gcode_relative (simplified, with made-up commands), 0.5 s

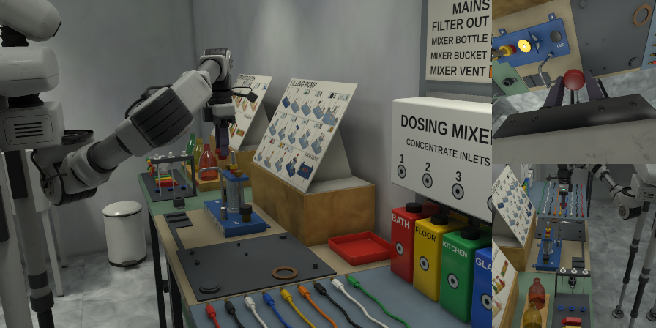R 618 31 247, -1 0 -100, -1 -100 0, 38. Base. Camera 315 -1135 485, 29 93 -23, 95 -31 -5

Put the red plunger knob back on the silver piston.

G91 G1 X49.4 Y107.3 Z36.2 A0.0 B0.0 C0.0 S0.1
